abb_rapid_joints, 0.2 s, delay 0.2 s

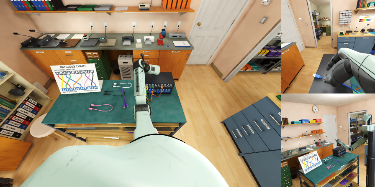R joints -34 42 76 -44 -88 104, 789 287 1098, 57 23 -79, 38 -93 0, 8, tips 19 37 149, 21 76 150, 8 53 89, -14 49 79. Torso joints 703. Base. Head 30 52. Camera 95 37 1676, 53 31 -79, 50 -87 0
MoveAbsJ [-33.5,41.9,75.9,-43.6,-88.2,104.0], vmax, fine, tool0;
g_MoveTo 8.1;
Set_thumb [19.1,37.1,148.9];
Set_index [21.0,75.9,150.3];
Set_middle [8.0,52.7,89.2];
Set_ring [-13.7,48.8,79.3];
Set_torso [703.2];
Set_base [0.0,0.0,0.0];
Set_head [30.0,52.0];

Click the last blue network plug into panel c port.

MoveAbsJ [-32.6,44.6,66.5,-43.2,-82.3,107.4], vmax, fine, tool0;
g_MoveTo 15.0;
Set_thumb [19.1,32.1,148.9];
Set_index [20.0,79.9,150.3];
Set_middle [7.8,53.3,88.7];
Set_ring [-13.7,48.8,78.7];
Set_base [0.1,0.0,0.0];
Set_head [29.9,52.0];
